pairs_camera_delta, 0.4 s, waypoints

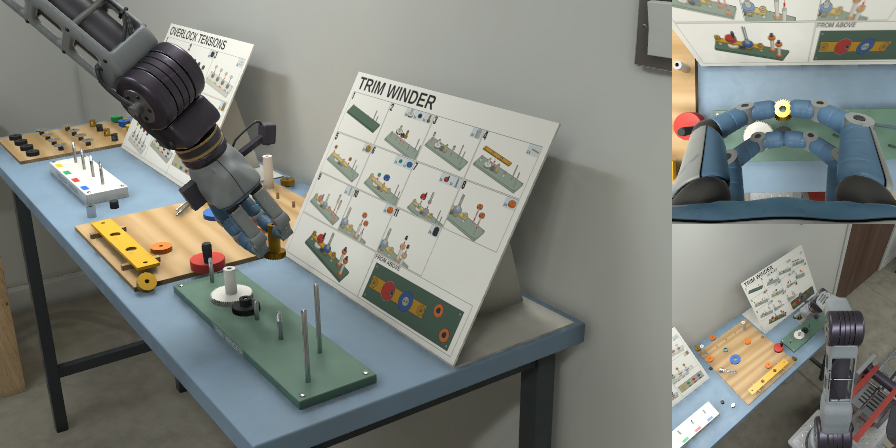R -89 25 1133, 44 73 52, 52 26 -81, 10, tips 18 -14 131, 18 12 131, -18 6 128, -18 -6 128. Base. Camera 1335, -4 -94 -35

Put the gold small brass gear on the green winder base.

position x=+0 y=+21 z=-29 rotation rx=-0.1 ry=+0.6 rz=-0.3 grip=-10 thumb thumb_x=+0 thumb_y=+6 thumb_z=-3 index index_x=+0 index_y=-9 index_z=-5 middle middle_x=+0 middle_y=-3 middle_z=-2 ring ring_x=+0 ring_y=+2 ring_z=-1 | base forward=+0 left=+0 turn_left=+0.0
